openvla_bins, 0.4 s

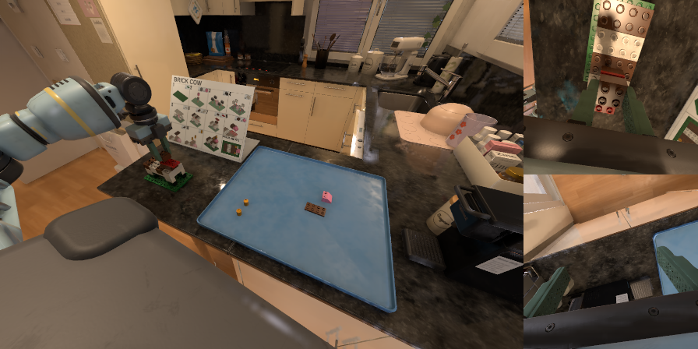R 353 187 118, 0 73 68, -87 -34 36, 110. L -335 -68 592, 0 73 68, 43 -62 66, 30. Base. Head 30 43. Camera 1386, 0 -73 -68

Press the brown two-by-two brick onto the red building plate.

128 128 128 128 128 128 255 128 136 136 127 128 128 48 128 128 128 128 128
